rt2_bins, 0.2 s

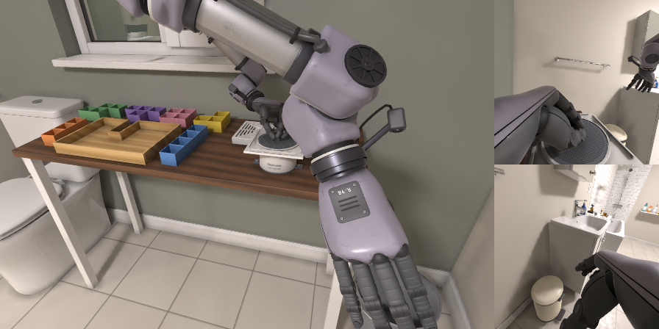R 606 -69 133, 41 15 -90, 35 -94 0, 96, tips 15 -12 123, 26 105 124, 5 106 125, -16 106 122, -40 102 103. L 299 328 95, 38 -67 -64, -92 -19 -35, 4, tips 17 -38 124, 21 -52 125, 5 -62 125, -12 -43 56, -28 -40 51. Base. Camera 553 -344 427, -40 76 -51, 90 44 -3

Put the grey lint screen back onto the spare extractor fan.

0 128 128 128 128 128 128 0 128 128 128 128 128 128 128 128 128 128 128 128 128 128 128 128 128 128 128 128 128 255 127 129 128 128 128 128 128 127 129 128 128 128 128 128 128 128 128 128
